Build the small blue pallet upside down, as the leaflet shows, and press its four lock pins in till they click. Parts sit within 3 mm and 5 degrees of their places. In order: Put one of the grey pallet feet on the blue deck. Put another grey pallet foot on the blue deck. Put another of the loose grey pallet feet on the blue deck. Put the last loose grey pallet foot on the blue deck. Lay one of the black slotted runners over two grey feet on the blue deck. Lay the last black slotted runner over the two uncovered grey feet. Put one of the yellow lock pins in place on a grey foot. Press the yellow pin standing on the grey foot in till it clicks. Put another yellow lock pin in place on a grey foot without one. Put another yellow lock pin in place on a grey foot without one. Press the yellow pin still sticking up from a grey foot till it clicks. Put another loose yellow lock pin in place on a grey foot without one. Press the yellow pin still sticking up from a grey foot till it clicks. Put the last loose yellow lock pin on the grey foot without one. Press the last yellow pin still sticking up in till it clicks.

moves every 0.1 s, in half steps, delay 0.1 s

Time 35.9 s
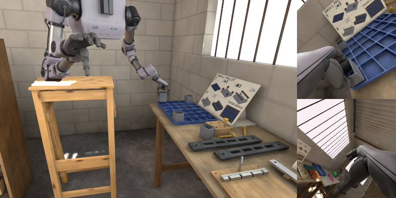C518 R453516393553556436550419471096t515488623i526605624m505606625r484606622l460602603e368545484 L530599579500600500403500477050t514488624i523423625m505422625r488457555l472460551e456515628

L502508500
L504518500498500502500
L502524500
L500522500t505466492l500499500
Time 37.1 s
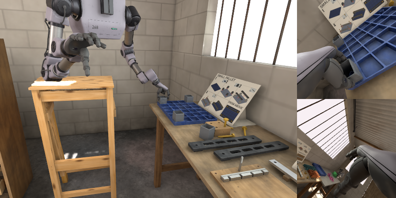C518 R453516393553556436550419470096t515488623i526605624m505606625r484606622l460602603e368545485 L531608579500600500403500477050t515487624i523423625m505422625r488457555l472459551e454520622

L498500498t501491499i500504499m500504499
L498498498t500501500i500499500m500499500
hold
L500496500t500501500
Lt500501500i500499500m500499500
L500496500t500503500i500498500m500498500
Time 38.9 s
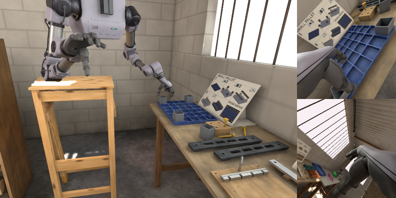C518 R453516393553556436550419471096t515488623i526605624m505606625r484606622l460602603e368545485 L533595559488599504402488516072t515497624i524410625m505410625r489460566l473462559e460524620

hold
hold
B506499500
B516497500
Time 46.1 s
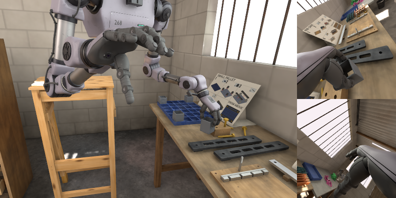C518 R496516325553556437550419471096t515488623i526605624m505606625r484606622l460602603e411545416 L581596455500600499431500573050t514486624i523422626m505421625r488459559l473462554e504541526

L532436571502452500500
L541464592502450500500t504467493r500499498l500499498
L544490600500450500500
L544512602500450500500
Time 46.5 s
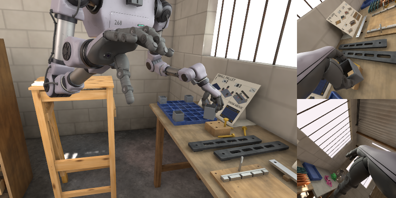C518 R496516325553556437550419471096t515488623i526605624m505606625r484606622l460602603e410545416 L587585471500600500411500545050t514487624i523422626m505421625r488458556l473461552e509534540

L544524600500452500500
L544532600500450500500
L544538600502450498500
L543540596502450498500
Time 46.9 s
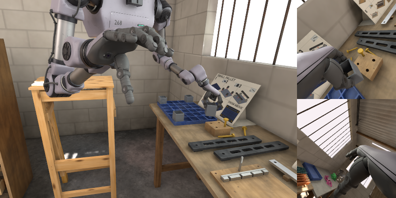C518 R496516325553556437550419471096t515488623i526605624m505606625r484606622l460602603e410545416 L596590491499600499401499512050t515487625i523422626m505422625r488458556l472461551e520521555

L539542592502452500500
L533532575500464500500
L524524554500474500500
L514514531502486500500
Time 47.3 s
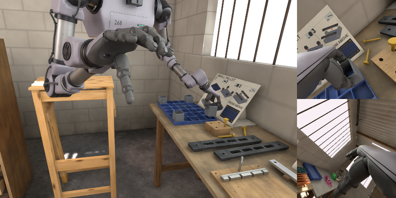C518 R496516325553556437550419471096t515488623i526605624m505606625r484606622l460602603e411545416 L604597508500600499401499483050t515487625i523422626m505422625r488458556l472461551e526516558

L506506513502494500500
hold
hold
hold
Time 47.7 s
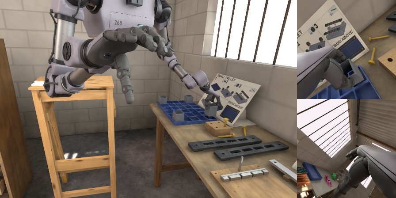C518 R496516325553556436550419471096t515488623i526605624m505606625r484606622l460602603e411545416 L605599512499600500402500478050t515487625i523422626m505422625r488458556l472461551e527516558

Lt505467492m500516496r500499500l500499500
hold
hold
L502508500496498498500
L502518498494498499500
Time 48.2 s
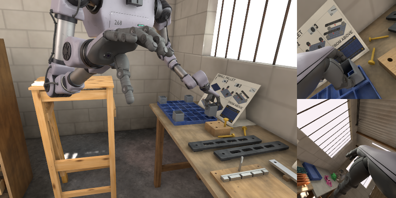C518 R496516325553556436550419471096t515488623i526605624m505606625r484606622l460602603e411545416 L605599511500600500402500478050t516487625i523422626m505422625r488457556l472460551e527516558

L502524498
L500522500
L502522500t502467492
L500522500
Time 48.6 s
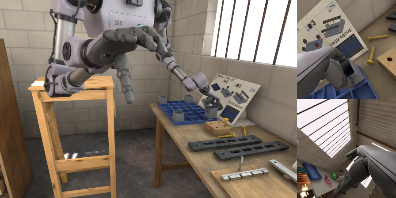C518 R496516325553556436550419471096t515488623i526605624m505606625r484606622l460602603e411545416 L605603511500600497403499477050t517487625i523422626m505422625r488457556l472460551e525519556

L498526500
L498530496
L497522494
hold
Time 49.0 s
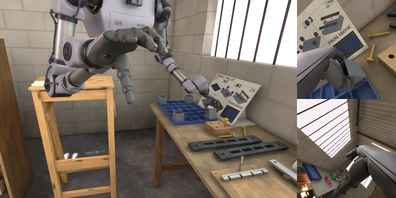C518 R496516325553556437550419471096t515488623i526605624m505606625r484606622l460602603e411545416 L605606512500600498403500477049t513487624i523423625m505422625r488457556l472460551e523522553

hold
L498490496
L500470496t507466492i499516497
L500456498
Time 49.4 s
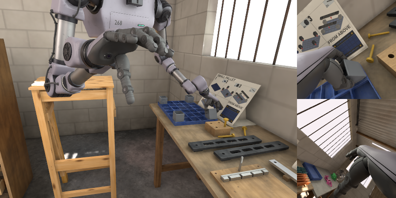C518 R496516325553556437550419471096t515488623i526605624m505606625r484606622l460602603e411545416 L605606511500600497403500478050t514487624i523422625m505422625r488457556l472460551e523522554

L500456500
L500470500
hold
hold
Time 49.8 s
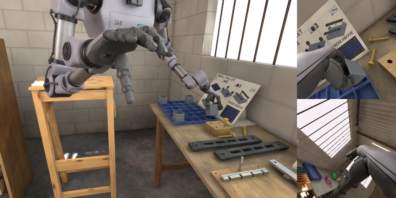C518 R496516325553556437550419471096t515488623i526605624m505606625r484606622l460602603e411545416 L605598511500600498403500478050t517487624i523422625m505422625r488457556l472460551e527515559

Lt502467492
L500500500504500502500
L501502494519502506500
L503506488537504510500
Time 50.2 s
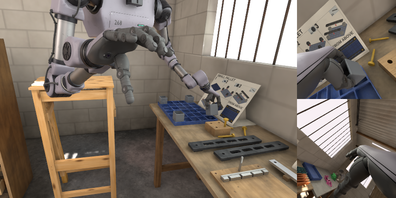C518 R496516325553556436550419471096t515488623i526605624m505606625r484606622l460602603e411545416 L605598511500600499403499477050t516487624i523422625m505422625r488457556l472460551e527515559

L504508483544504511500
L502506484541504509500
L501504492527502507500
L500502496
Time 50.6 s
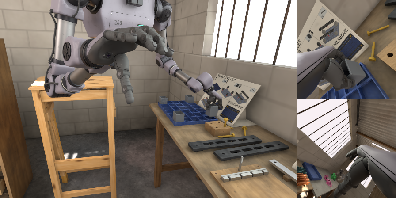C518 R496516325553556436550419471096t515488623i526605624m505606625r484606622l460602603e411545416 L606599510493597525402498480050t516487624i523422625m505422625r488457556l472460551e525529545

hold
hold
hold
hold
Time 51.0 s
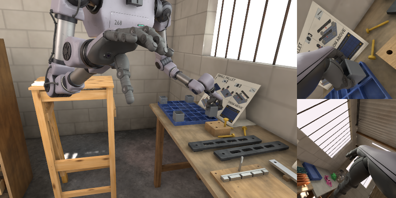C518 R496516325553556436550419471096t515488623i526605624m505606625r484606622l460602603e411545416 L605600509492595529402498480050t516487624i523422625m505422625r488457556l472460551e524531542

L500508500
L502518498502500500500
L500522498
L500522498
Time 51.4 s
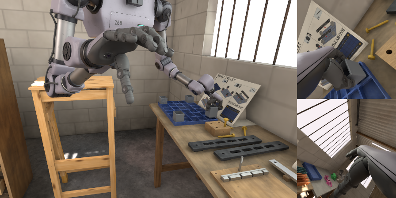C518 R496516325553556436550419471096t515488623i526605624m505606625r484606622l460602603e411545416 L606601509492595530402498480050t516487624i523422625m505422625r488457556l472460551e524533540

L500522502t501467492
L500522500
L500524500
L498522500
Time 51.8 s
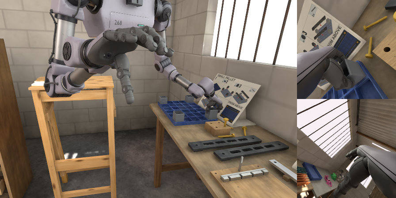C518 R496516325553556436550419471096t515488623i526605624m505606625r484606622l460602603e411545416 L606606509492595530402498480050t515487624i523422625m505422625r488457556l472460551e523535537

L498514500
hold
hold
Lt502475495i499513498m500512497
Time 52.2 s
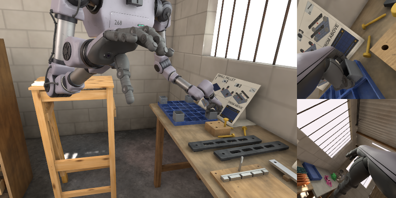C518 R496516325553556436550419471096t515488623i526605624m505606625r484606622l460602603e411545416 L606609509492595530402498480050t515487624i523422625m505422625r488457556l472460551e522536536

L500498500t501491499i500504499m500504499
Lt500501500i500499500m500499500
L500498500
L500496500t500501500
Li500499500m500499500
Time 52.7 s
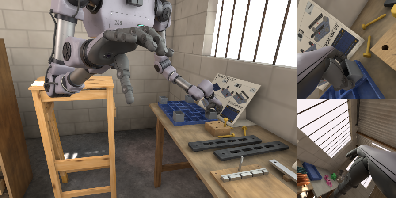C518 R496516325553556436550419471096t515488623i526605624m505606625r484606622l460602603e411545416 L606608509492595530402498480054t515489624i523420626m505420625r488457556l472460551e522535536

L500496500t500502500i500497500m500497500
L500494498t500505500i501493500m500493500r500501503l500501502
L501474494500504500500t500508500i501491500m500491500r500503506l500501504
L502454486498510502500i501492500m500492500r500503506l500501504
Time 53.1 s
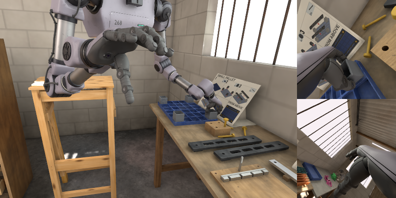C518 R496516325553556436550419471096t515488623i526605624m505606625r484606622l460602603e411545416 L606607509492595530402498480062t515492624i524416626m505416626r488457557l472460552e523535536

L509444459494524503500i500496500r500502506l500501505
L516446428493536505500t500501500r500500505l500501504
L519450405491544505500r500500504l500501504
L521456399491548505500t500499500l500501502
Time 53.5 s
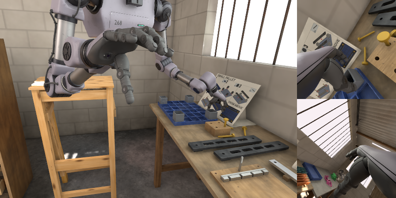C518 R496516325553556436550419471096t515488623i526605624m505606625r484606622l460602603e411545416 L608596498496596528400495499073t515498624i524410626m505410625r489460564l473462558e525533539

L521466399489548505500
L521474397489548507500
L522480395489548505500
L522486393489548505500
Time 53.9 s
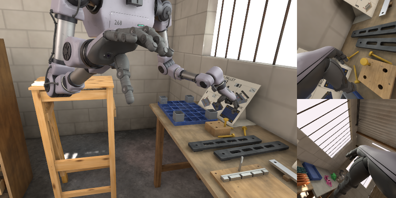C518 R496516325553556436550419471096t515488623i526605624m505606625r484606622l460602603e411545416 L612589477500598521406493534072t515497624i524410626m505409625r489460566l473462559e529536532

L522494393491548505500
L524502391491548505500
L524514393489548505500
L522524395489548505500
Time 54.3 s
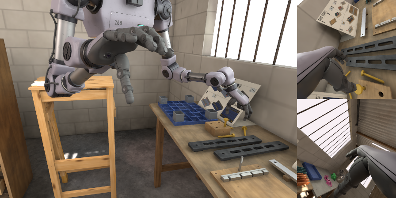C518 R496516325553556436550419471096t515488623i526605624m505606625r484606622l460602603e411545416 L617589454503599514423493564072t515497624i524410626m505409625r489460566l473462559e534541517

L523536399489550505500
L521546403489550505500
L521558415491546505500
L516566426491544505500
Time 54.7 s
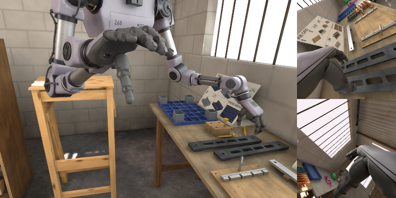C518 R496516325553556436550419471096t515488623i526605624m505606625r484606622l460602603e411545416 L622597433502600506451496587072t515497624i524410626m505409625r489460566l473462559e542541499

L512562444493536505500
L508550465494528503500
L504530485496514502500
L502512496498506500500
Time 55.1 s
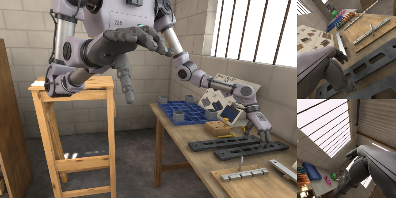C518 R496516325553556436550419471096t515488623i526605624m505606625r484606622l460602603e411545416 L624608422500600501473499596072t515497624i524410626m505409625r489460566l473462559e552537484

hold
hold
L498518502t500498500i500501500m500502500
L498536502500498500500i500499500m500501500
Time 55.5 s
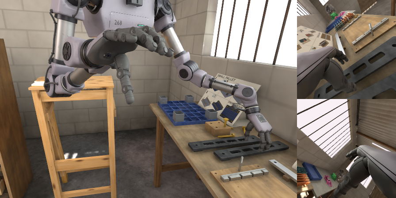C518 R496516325553556436550419471096t515488623i526605624m505606625r484606622l460602603e411545416 L625609422500600500474500596072t515497624i524410626m505409625r489460566l473462559e553536483

L498542500t501491500i500504500m500504499r500500499
L500536500t500498500i500501500m500501500r500500501
L500520500t500498500m500501500r500500501
L500508500t500502500i500501500m500501500r500500501
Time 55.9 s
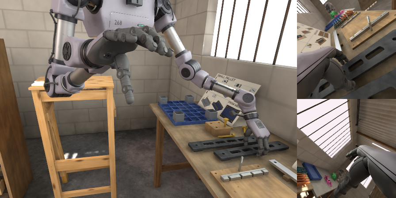C518 R496516325553556436550419471096t515488623i526605624m505606625r484606622l460602603e411545416 L624617422500600500473500596064t515491624i524412626m505412625r489460566l473462559e555534479

hold
Lt500501500m500501500
Lt500498500m500501500
Lt500495500i500504500m500505500
hold
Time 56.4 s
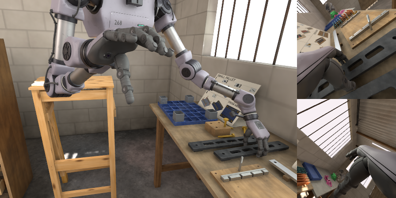C518 R496516325553556436550419471096t515488623i526605624m505606625r484606622l460602603e411545416 L624617422500600500473500596064t515492624i524413626m505413625r489460567l473462559e555534478

Lt500495500i500504500m500505500
Lt500496500i500504500m500505500
Lt500501500i500505500m500500501
hold
Lt500494500i500502500m500503500r500500499
L500496502500502500500t501480498i500507499m500509498r500500497l500500498
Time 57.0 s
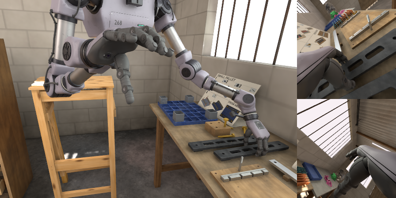C518 R496516325553556436550419471096t515488623i526605624m505606625r484606622l460602603e411545416 L624617422500600500473500596057t515490624i524419626m505417626r489460567l473462559e555534478

L498474504500506500500t502468494i499513498m500515496
L499446510500514500500t502467493i499515498m500516496r500500497l500500497
L495422531500528500500t502467492i499517497m500517495r500500497
L492412553500542500500r500500497l500500498
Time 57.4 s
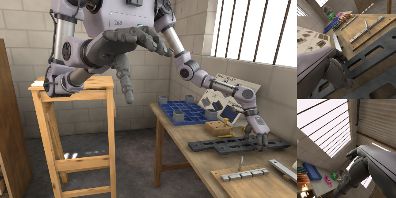C518 R496516325553556437551419471096t515488623i526605624m505606625r484606622l460602603e411545416 L624610424500600500480500598052t515486624i524419625m505419626r489460563l473462557e554535482

L486418576500550500500t503468492m500518495r500500497l500500498
L484430590500552502500m500517496r500500497l500500498
L481446599500552502500
L480456605500552502500t504467492i499516498r500499497l500499498
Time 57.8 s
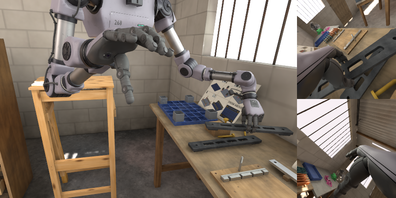C518 R496516325553556437550419471096t515488623i526605624m505606625r484606622l460602603e410545416 L621595440501600500514499599052t514486624i524420625m505419625r489460559l473462554e557534500

L478466611500554502500
L479472613500554504500
L478480611500552504500r500499499l500499498
L477482613500552502500
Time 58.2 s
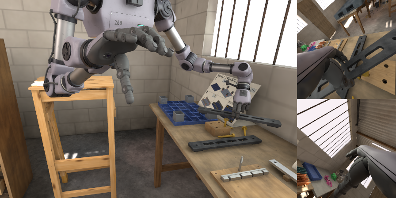C518 R496516325553556437550419471096t515488623i526605624m505606625r484606622l460602603e410545416 L616588462501600500550499587052t515486624i524419625m505419625r488459557l473462553e561527518

L477488615500552502500
L479490617500552502500r500499499l500499499
L479494615500552502500
L479496613500552502500
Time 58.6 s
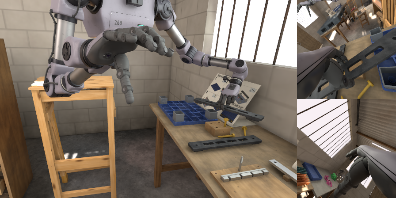C518 R496516325553556437550419471096t515488623i526605624m505606625r484606622l460602603e410545416 L611586485501600500577499563052t515486624i524419625m505419625r488458556l472460551e564518533

L477498613500552502500
L480498607500548502500
L484498588500540502500
L487498566500530502500
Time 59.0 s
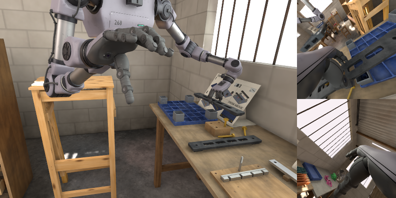C518 R496516325553556437550419471096t515488623i526605624m505606625r484606622l460602603e410545416 L606586507500600500595500532052t515486624i524419625m505419625r488457556l472460550e564509543

L492498537502518500500
L497498512502506500500
hold
L502500500
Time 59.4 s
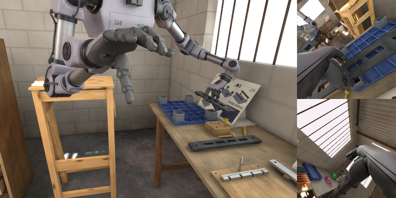C518 R496516325553556437550419471096t515488623i526605624m505606625r484606622l460602603e411545416 L605586514500600500598500522052t515486624i524419625m505419625r488457556l472460550e563505546

hold
hold
B499501500
B492504500
B480511499
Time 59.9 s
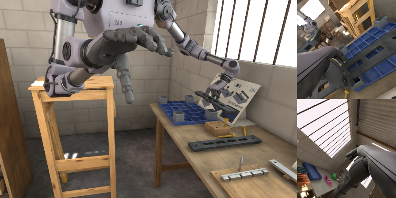C518 R496516325553556436550419471096t515488623i526605624m505606625r484606622l460602603e411545416 L605586514500600500598500522052t515486624i524419625m505419625r488457556l472460550e563506546

Lt505467492 B466519499
B455525498
B450527498
B449528498
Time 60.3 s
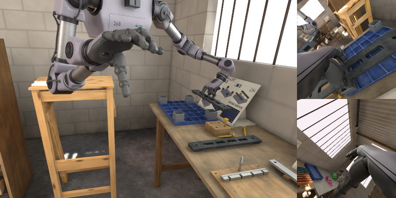C518 R492516338553556436550419471096t515488623i526605624m505606625r484606622l460602603e407545430 L602586527500600500598500522052t516486625i524419625m505419625r488457556l472460550e560506559

L500498500 B454526499
B462521499
B474514499
B489506499
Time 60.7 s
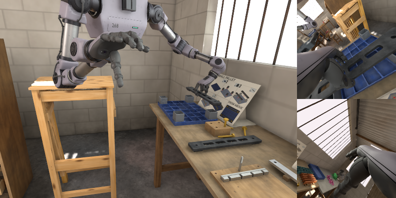C518 R486516360553556436550419470096t515488623i526605624m505606625r484606622l460602603e401545451 L596586549500600500598500521052t516486625i524419625m505420625r488457556l472460550e555506580

Lt502467492
hold
hold
hold
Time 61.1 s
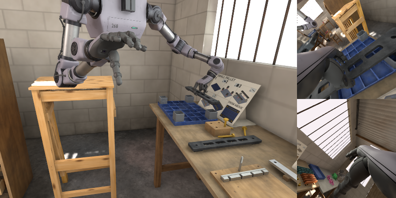C518 R485516362553556436550419470096t515488623i526605624m505606625r484606622l460602603e400545454 L596586550500600500598500521052t516486625i524419625m505419625r488457556l472460550e554506583

hold
hold
L502516500
L504534500
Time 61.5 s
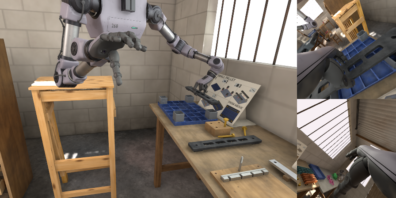C518 R485516362553556436550419470096t515488623i526605624m505606625r484606622l460602603e400545454 L595586551500600500598500521052t516486625i524419625m505419625r488457556l472460550e554506583

L502542498
L502538498
L502526500
L502514500
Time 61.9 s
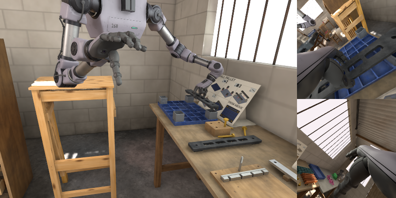C518 R485516362553556436550419470096t515488623i526605624m505606625r484606622l460602603e400545454 L596594551500600500598500521052t516486625i524419625m505419625r488457556l472460550e552514577

Lt501467492
hold
hold
hold
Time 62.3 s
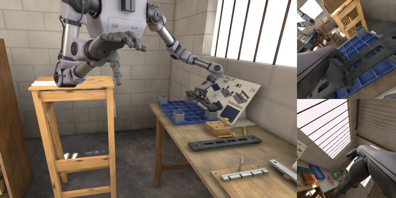C518 R485516362553556436550419470096t515488623i526605624m505606625r484606622l460602603e400545454 L596596551500600500598500521052t514486624i524419625m505419626r488457556l472460550e552516575

hold
L502498498
hold
hold
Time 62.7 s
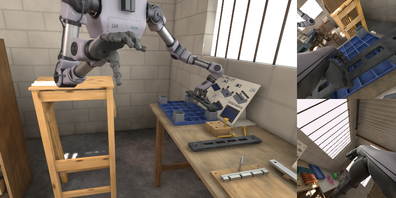C518 R485516362553556436550419470096t515488623i526605624m505606625r484606622l460602603e400545454 L596596550500600500598500521052t514486624i524419625m505419626r488457556l472460550e552516575

Lt504467492
hold
hold
L500498502498498498500
L500500504496496498500
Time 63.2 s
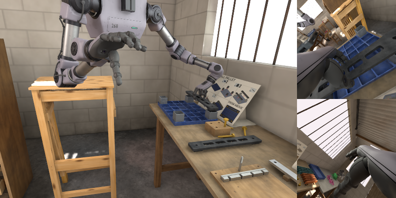C518 R485516362553556436550419470096t515488623i526605624m505606625r484606622l460602603e400545454 L596596550500600500598500521052t514486624i524419625m505419626r488457556l472460550e552516575

L502502504
L502506502
L500512500
L500518502500500498500
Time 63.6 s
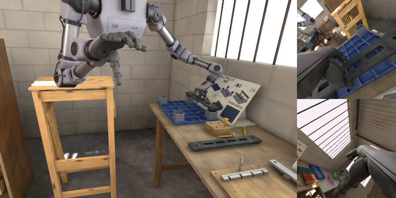C518 R485516362553556436550419470096t515488623i526605624m505606625r484606622l460602603e400545454 L596597551501600498597500523052t514486624i524419625m505419626r488457556l472460550e552515576

L500520500
L500520500
hold
hold
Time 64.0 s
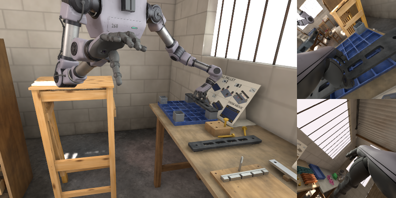C518 R485516362553556436550419470096t515488623i526605624m505606625r484606622l460602603e400545454 L596601551501600498597499523052t514486624i524419625m505419626r488457556l472460550e551518573

hold
L500500500t505467492
Lt504475495i499512498m500513497
Lt501491499i500504499m500504499
Lt499500500i500499500m500499500
L500498500t500501500
L500496500i500499500m500499500
L502496500t500500499i500499500
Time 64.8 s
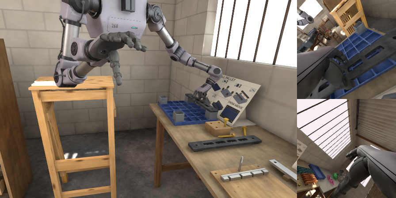C518 R485516362553556436550419470096t515488623i526605624m505606625r484606622l460602603e400545454 L596601551501600498597499523056t514489624i524418625m505418626r488457556l472460550e551518573

L502496500t500502500i500497500m500497500
L500496500t500507500i501494500m500493500r500501503l500501503
L500494498t500509500i501491500m500490499r500502506l500501504
L499478492500498500500i501493500m500493500r500503507l500501504
